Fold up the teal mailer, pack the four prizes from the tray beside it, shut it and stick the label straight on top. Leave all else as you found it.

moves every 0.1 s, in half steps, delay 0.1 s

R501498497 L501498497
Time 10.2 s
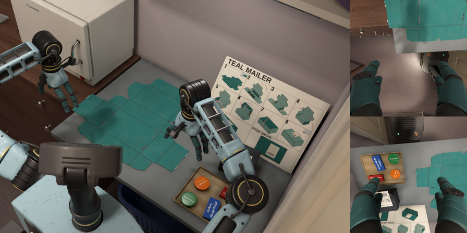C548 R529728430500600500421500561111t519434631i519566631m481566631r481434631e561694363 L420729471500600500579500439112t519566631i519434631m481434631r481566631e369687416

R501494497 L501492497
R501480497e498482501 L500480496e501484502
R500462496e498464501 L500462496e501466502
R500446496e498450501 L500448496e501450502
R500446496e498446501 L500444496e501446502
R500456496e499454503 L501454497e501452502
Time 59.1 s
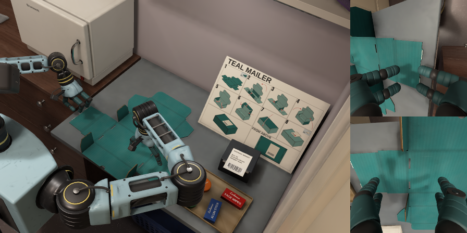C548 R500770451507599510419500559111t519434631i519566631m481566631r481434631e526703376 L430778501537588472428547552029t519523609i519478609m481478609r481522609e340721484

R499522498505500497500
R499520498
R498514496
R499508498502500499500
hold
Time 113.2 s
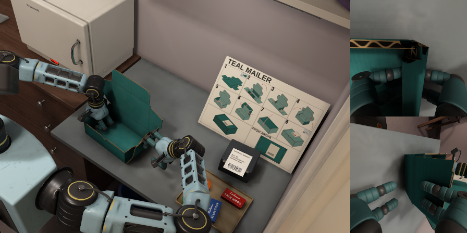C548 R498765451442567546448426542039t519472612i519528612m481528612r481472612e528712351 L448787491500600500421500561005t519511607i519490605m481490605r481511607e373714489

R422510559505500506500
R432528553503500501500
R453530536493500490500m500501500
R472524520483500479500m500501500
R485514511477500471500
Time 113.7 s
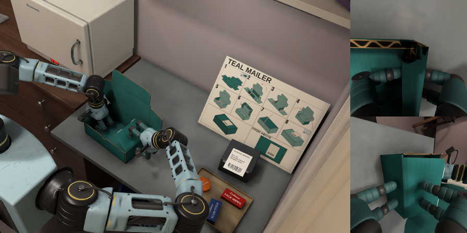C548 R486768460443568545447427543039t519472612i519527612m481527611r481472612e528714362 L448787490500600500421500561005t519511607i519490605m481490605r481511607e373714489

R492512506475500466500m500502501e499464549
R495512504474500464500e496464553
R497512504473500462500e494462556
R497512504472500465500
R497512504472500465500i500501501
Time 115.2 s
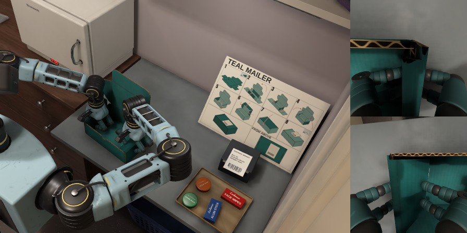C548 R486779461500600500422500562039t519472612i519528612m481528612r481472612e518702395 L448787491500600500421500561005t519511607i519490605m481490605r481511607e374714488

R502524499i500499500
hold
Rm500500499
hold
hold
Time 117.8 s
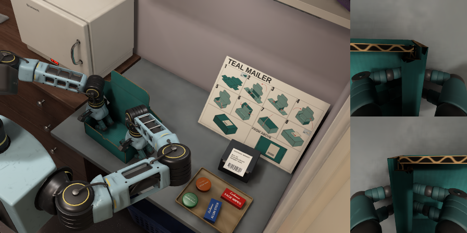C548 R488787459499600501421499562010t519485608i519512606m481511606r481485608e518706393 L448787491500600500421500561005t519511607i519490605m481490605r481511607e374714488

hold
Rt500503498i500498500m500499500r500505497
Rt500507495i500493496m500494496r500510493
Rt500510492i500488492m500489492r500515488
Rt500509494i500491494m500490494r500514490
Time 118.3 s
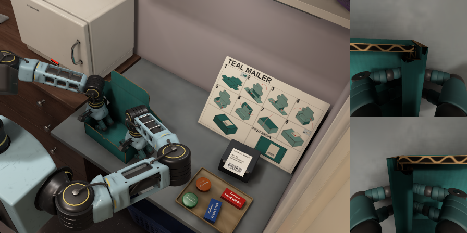C548 R489788458500600500422499562005t519487607i519509604m481509604r481487607e518706393 L448787491500600500421500561005t519511607i519490605m481490605r481511607e374714488

Rt500509495r500513491
Rt500508496i500494496m500493496r500512492
Rt500507496i500495497m500494497r500511493
Rt500506496m500495497r500510493
Rt500506497i500496498m500496498r500509494
hold
R496514502t500505497i500497498m500497498r500508495 L499514498
R498508501i500497499m500497499 L500510496
R500504500 L502504495
R510502497t500505498r500507496 L508502489500498500500
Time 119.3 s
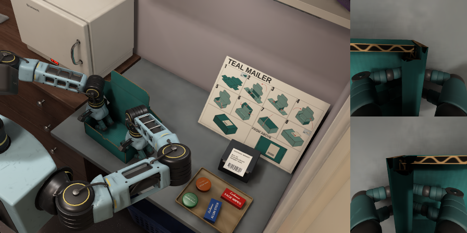C548 R489787458500600500421500562004t519488607i519508605m481508605r481488607e518706393 L448787490500600500421500561005t519511607i519490605m481490605r481511607e374714488

R521502492500498500500 L518502482500496500500
R535502485500494500500i500497498m500497498 L531502472500494500500
R547502478500492500500e514492478 L543502464500492500500
R554502474500492500500t500504497i500498498m500497498 L547502460500492500500
R554502474500492500500i500498499m500498499r500506496 L549502459500492500500
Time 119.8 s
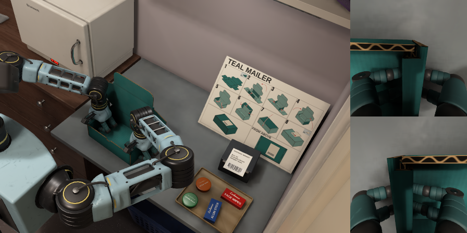C548 R495787456500600500419500559004t519488608i519509605m481509605r481488608e521705389 L453787486500600500418500558005t519511607i519490605m481490606r481511608e378715487

R545504478500492500500 L542504462500494500500
R536504483 L534504468500494500500
R523510489 L521510479
R511516495 L512516488
hold
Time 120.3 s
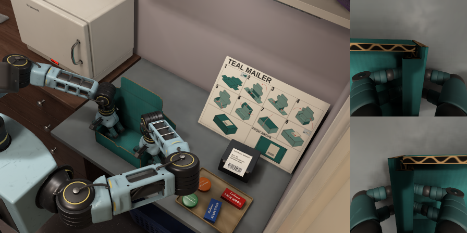C548 R502787453500600500417500556004t519488607i519509605m481509605r481488608e523704385 L459787482500600500416500555005t519512607i519490605m481490605r481511608e384715485

R504516498 L505516493
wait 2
Rt500502499i500499499m500498499r500503498 Lt500498499i500501500m500501500r500497498
Rt500500501i500500501m500500501r500500501 Lt500499500i500499500m500499500r500499500
Rt500498500i500502500m500502500r500498500 Lt500502500i500498500m500498500r500502500
Rt500496500i500504500m500504500r500496500 Lt500504500i500496500m500496500r500504500
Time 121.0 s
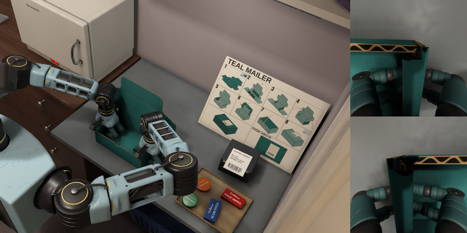C548 R502787453500600500417500556006t519487608i519509605m481509605r481487608e523705385 L459787482501600500416501555007t519513608i519490605m481489605r481512608e385716485

Rt500492501i500510502m500510502r500492501 Lt500508500i500491501m500491501r500509500
Rt500490501i500512503m500512503r500490501 Lt500509501i500489503m500489503r500510501
Rt500491502i500513505m500513505r500491502 Lt500508502i500489504m500488504r500509502
Rt500493502i500512505m500512505r500492502 Lt500506502i500490505m500489505r500507502
R503504496t500495502i500511506m500511505 L501504497t500505502i500490505m500490505r500506502
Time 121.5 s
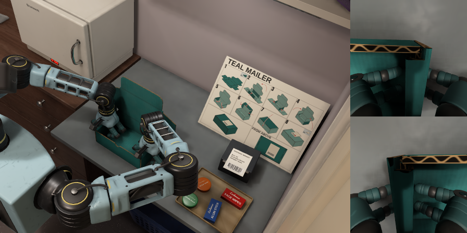C548 R502787453500600501417500556025t519477608i519519605m481519605r481478608e523705385 L459787481502600499416502555025t519522608i519481606m481480606r481522608e384716485

R500484500i500508505m500508505 L498484501i500493505m500493505r500504502
R498456501t500501500i500500503m500500503r500503500 L496456502t500499500i500500502m500500502r500497500
R496424502t500506498i500493499m500493499r500509497 L496424502t500494498i500507499m500506499r500491497
R496400497t500509495i500487493m500486493r500513493 L495400498t500491496i500513494m500513494r500487494
R496392495t500508496i500488493m500488493r500512493 L496392495t500492496i500511494m500512494r500489494
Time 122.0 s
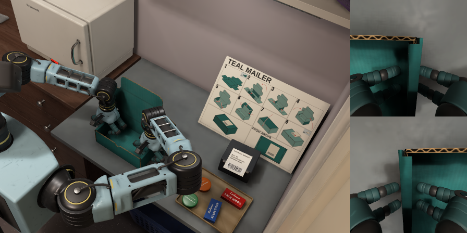C548 R502778454500600500417500556020t519480607i519517606m481517606r481483606e524700383 L459778482501600500416500555020t519519607i519483607m481482607r481517607e383711487

R498410496t500498502i500505503m500505503r500496503 L496410497t500502502i500495503m500496503r500504503
R499444498 L499444498m500492505r500508505
Rm500509505
hold
hold
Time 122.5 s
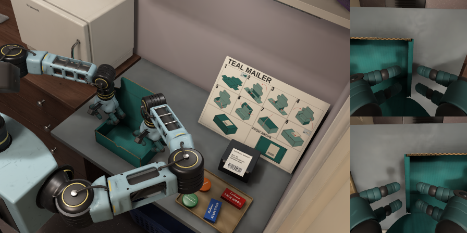C548 R502766453500600500417500556026t519479609i519521609m481521609r481479609e524696381 L459766482500600500416500555026t519521609i519479609m481479609r481521609e382706487

Rr500499500
hold
hold
hold
R498500496 L496500500
L496500500
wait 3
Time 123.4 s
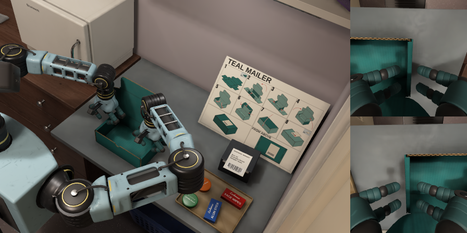C548 R502766453500600500417500556026t519478609i519521609m481521609r481478609e524696381 L459766482500600500416500555026t519521609i519479609m481479609r481521609e382706487

R496498500t500505500i500495500m500495500r500505500 L501500497t500495500i500505500m500505500r500495500
R495496503 L505498496
R491496504t500505500i500495500m500495500r500505500 L505496493500502500500t500495500i500505500m500505500r500495500
R491496504t500505500i500495500m500495500r500505500 L505496493t500495500i500505500m500505500r500495500
R492500502t500505500i500495500m500495500r500505500 L505498496t500495500i500505500m500505500r500495500
R496502500t500505500i500495500m500495500r500505500 L501502497t500495500i500505500m500505500r500495500
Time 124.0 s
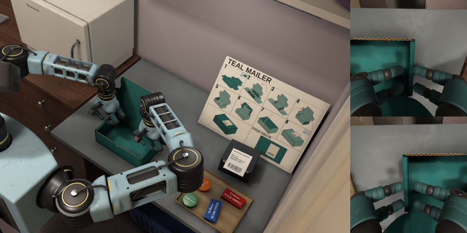C548 R501766454500600500417500556011t519487609i519514609m481514609r481486609e524696382 L460766481500600500417500555011t519513609i519486609m481486609r481514609e384706487

R497506499t500505500i500495500m500495500r500505500 L499506498t500495500i500505500m500505500r500495500e506496499
R499508498t500505500i500495500m500495500r500505500e497496504 L499508498t500495500i500505500m500505500r500495500
R499510498t500505500i500495500m500495500r500505500e496498506 L497510499t500495500i500505500m500505500r500495500
R499512498t500505500i500495500m500495500r500505500e498502505 L497514499t500496500i500505500m500505500r500495500
R496516497t500501500i500499500m500499500r500501500 L497516499t500499499i500503498m500502498r500497498
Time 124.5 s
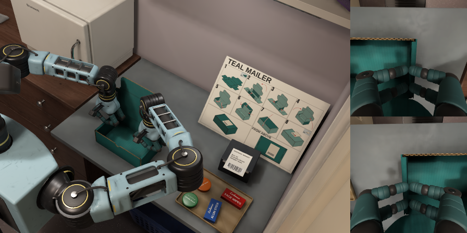C548 R501768454500600500417500556000t519494609i519507609m481507609r481493609e524696383 L460768481500600500417500555000t519506609i519492610m481493609r481507610e384706487

R497516499t500504497i500494496m500495496r500506496 L497518499t500497498i500504497m500504497r500496497
R498518496t500502498i500496497m500497498r500503498 L499518498t500498499m500503498r500497498
R499518498i500497498 L497518499t500498499i500503498
R499520498t500505496i500491493m500492494r500508494 L497522499t500495496i500509493m500509494r500492494
R499524498t500509493i500485487m500486488r500514489 L497526499t500491493i500515487m500515488r500487489
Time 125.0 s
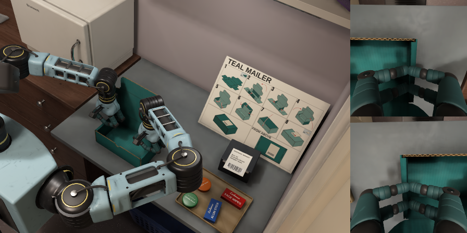C548 R501770454500600500417500556000t519496607i519507609m481506608r481495607e524697383 L460770481500600500417500555000t519504607i519493609m481494609r481505607e384707487

R499524498t500510492i500482484m500483484r500516487 L499524498t500490492i500518484m500517484r500485487
Rt500510494i500483485 Lt500490494i500517485
Rm500484485r500514489 Lt500491495r500486490
Rt500509495m500484486 Lm500516485
Rr500514490
hold
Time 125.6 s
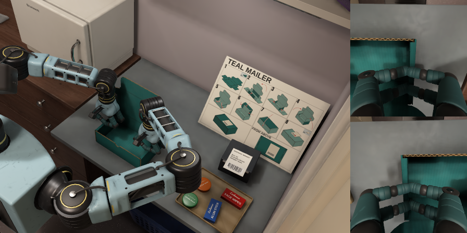C548 R501771453500600500417500556000t519496605i519506608m481505607r481496605e524698383 L460771481500600500417500555000t519504605i519494608m481495608r481504605e384707487

R497508499 L501508497
R497488499 L501488497
R499460494 L494460496
R506430480r500514489 L479430497
R507422472t500510493m500484485r500514488 L471422494
R502444477 L475444494t500490493r500486488
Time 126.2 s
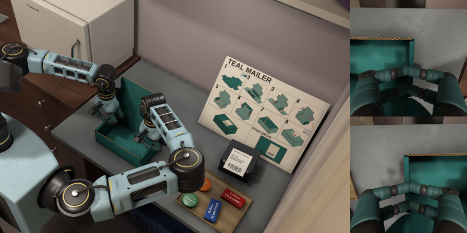C548 R502763452500600500417500556000t519496607i519506608m481505608r481496607e525694379 L458763481500600500417500555000t519504606i519494608m481494609r481504606e381704488

hold
R501492497i500483484
hold
L497500499
Rt500507495i500487488m500488489r500511491 Lt500493495i500513488m500513488r500490492
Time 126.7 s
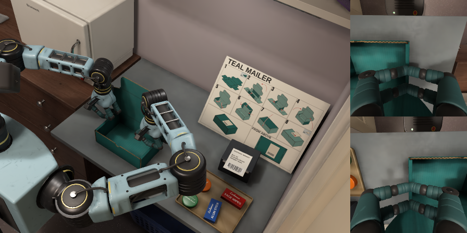C548 R502759451500600500417500556000t519496607i519506609m481505608r481496607e525693378 L457759481500600500417500555000t519503607i519494609m481494609r481504606e380702488

Rt500503497i500492492m500492493r500506495 Lt500497497i500509492m500508493r500494496
Rt500500499i500497496m500497496r500501498 Lt500500499i500504496m500503496r500499499
Rt500498501i500501499m500501499r500498501 Lt500503501i500499499m500499499r500503501
Rt500496504i500503502m500503502r500496504
Rt500486514i500514514m500514515r500485516 Lm500500499
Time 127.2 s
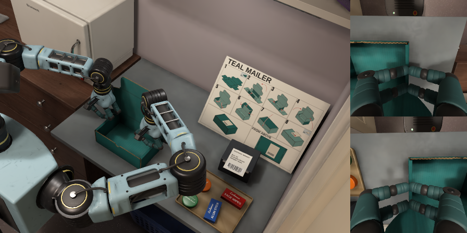C548 R502759450500600500417500556000t519493609i519508609m481508609r481493608e525693378 L456759481500600500417500555000t519507608i519492609m481493609r481506607e380702488

Rt500466523i500536523m500536524r500463524
Rt500451520i500552520m500552520r500448520
Rt500453508i500546509m500546509r500454509 Li500501499
Rt500472499 Lt500499500m500501499r500499500
Ri500513497m500513497r500486497
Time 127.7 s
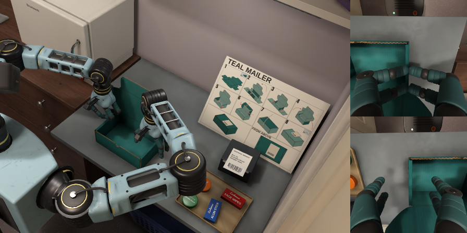C548 R502759450500600500417500556110t519435632i519562633m481562633r481438633e525693378 L456759481500600500417500555000t519507608i519492609m481493608r481507607e380702488

Li500502499
Ri500502499r500498499 Lr500499500
R511496486500498500500t500512500i500488500m500489500r500511500 L495496498503510496500t500498499i500504498m500503498r500497499
R536492465t500513500r500512500 L488490499509526491500t500499500i500502499m500502500r500499500
R560490445500496500500t500511500i500489500m500489500r500512500 L481484498515542484500r500499500
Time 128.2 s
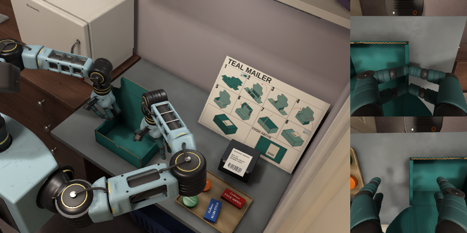C548 R504759449500600500417500556099t519443631i519558632m481558632r481442632e526693376 L456759481502600501420501559000t519506608i519493609m481493608r481506607e379702489

R574490431500496500500t500511499i500490499m500490499r500511499 L479480497517552481500
R578496427500494500500t500512500i500489500m500490500r500511500 L477478498517556481500m500502499
R578502427499492498500t500512500i500489500m500489500r500512500 L477480498517558481500
R578506427499492498500t500512500i500488500m500489500r500512500 L478480500517558481500
R578508427497492499500t500505500i500489500m500489500r500511500 L478482500516556479500
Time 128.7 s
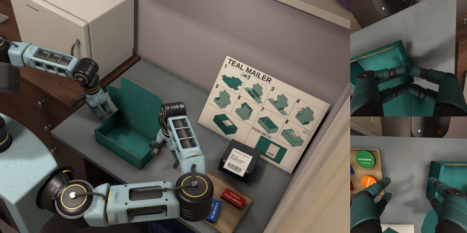C548 R520758435500600501414500552066t519460631i519543631m481543631r481458631e529695358 L452755481518598510448501585000t519506608i519493609m481493609r481506608e367701491

R578510427497492499500t500505500i500496500m500496500r500505500 L476480500518556478500
R578510427499492498500i500495500m500496500r500504500 L475480499519556480500
R578510427499492498500m500497500r500503500 L475480499519556480500
R578510427499492498500t500507499i500488498m500488498r500512498 L478480500517556481500
R578510427500492500500t500502500i500497500m500497500r500503500 L478480500517558481500
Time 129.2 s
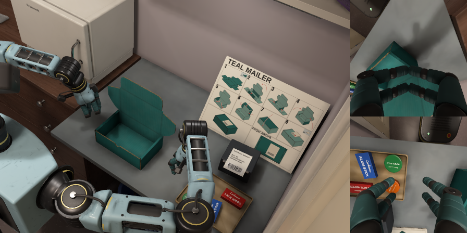C548 R536761420500600500412500547050t519466631i519533631m481534631r481467631e528698344 L448751481537592511485494599000t519506608i519493609m481493609r481506608e353701490

R578510427500492500500t500499500i500501500r500498500 L476480500516558479500
R578510427499492498500 L476482500516558479500
R578508427499492498500i500503500m500502500 L476482500518556478500
R570508433499494498500 L477482502519556480500
R558508446499494498500 L477480502519556480500
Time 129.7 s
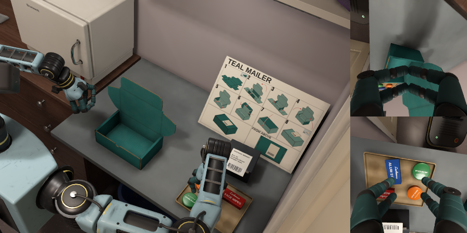C548 R552763405499600500409499542052t519466631i519534631m481534631r481466631e525700333 L444747481553585504523481595000t519506608i519493609m481493609r481506608e339703487

R539508461 L477480502517556481500
R522510476 L477480502516556479500
R510508489 L481484502514548482500r500498500
L487490502509530487500
hold
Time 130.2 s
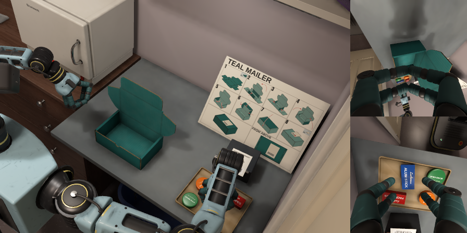C548 R558765400500600500408500540052t519466631i519534631m481534631r481466631e524701331 L441743481563577492551467579000t519506608i519493609m481493609r481506608e330704483

R499500498
hold
hold
R500530500
R500560500
R500576500 Lr500499499
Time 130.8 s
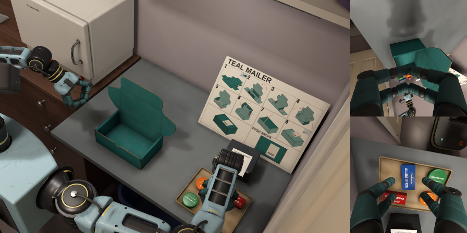C548 R558767400500600500408500540052t519466631i519534631m481534631r481466631e524701332 L441743481564577491552466578000t519506608i519493609m481493609r481506608e329704482

R502570499
R499554498
R499538498
hold
R497510499
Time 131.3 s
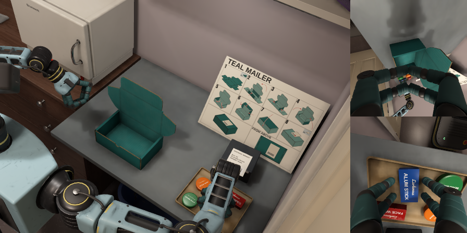C548 R558779400500600500408500540052t519466631i519534631m481534631r481466631e525703334 L441743481563577491552466578000t519506608i519493609m481493609r481506608e329704482

hold
hold
R497498499
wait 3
R497496499
hold
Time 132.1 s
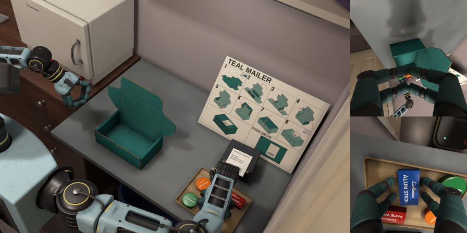C548 R558780400500600500408500540052t519466631i519534631m481534631r481466631e525703334 L441743481563577491552466578000t519506608i519493609m481493609r481506608e329704482

hold
hold
Rt500506500i500494500m500494500r500506500
Rt500512500i500488500m500488500r500512500
Rt500506500i500495500m500495500r500505500
Rt500504499i500493499m500493499r500507499
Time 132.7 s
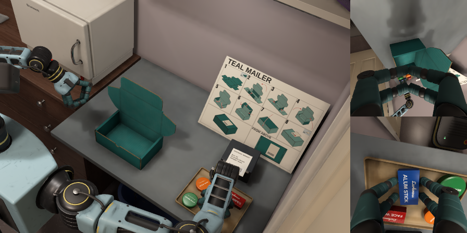C548 R558780400500600500408500540037t519474631i519527631m481527631r481473631e525703334 L441743481563577491552466578000t519506608i519493609m481493609r481506608e329704482

Rt500508497i500486496m500486496r500513496
Rt500513496i500479494m500479494r500520494
Ri500481494m500481494
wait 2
R496464502
R490432507
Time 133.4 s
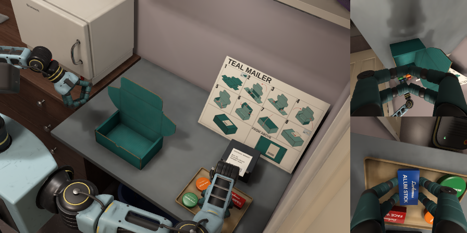C548 R558779400500600500408500540034t519475630i519526631m481525631r481475630e525703334 L441743481563577491552466578000t519506608i519493609m481493609r481506608e329704482

R468412526500502500500
R441414548500504500500
R419426567498506501500
R406438581498508501500
R397456587498510501500
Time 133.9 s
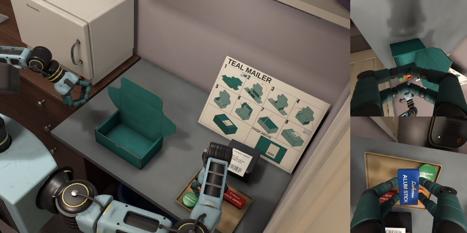C548 R547763410500600500410501543034t519475630i519526631m481525631r481475630e526701337 L441743481563577491552466578000t519506608i519493609m481493609r481506608e329704482

R393468591500510500500
R391478592501510502500e513484583
R389484593501510502500
R389486593501510502500
R389488593501510502500
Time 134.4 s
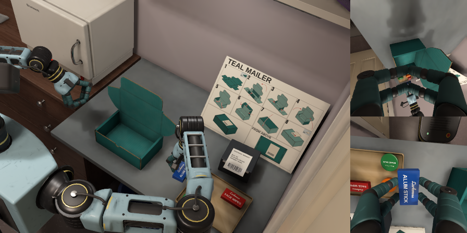C548 R526759429500600499413501549034t519475630i519526631m481525631r481475630e529698353 L441743481563577491552466578000t519506608i519493609m481493609r481506608e329704482

R389488593503508501500
R389490593503508501500
R388494591 Lr500498499
R388496591501504502500e469494617
R388498591501504502500e459490617
